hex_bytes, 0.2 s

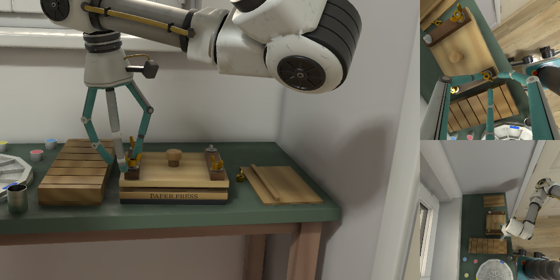R -142 298 805, 13 98 12, -76 18 -63, 42, tips 0 -25 199, 25 14 200, -25 15 200. Base. Camera 380, 2 30 95, 100 -5 0

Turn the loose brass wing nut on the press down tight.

8838697F3800800800BDE8007E5803800800800800800800800800800
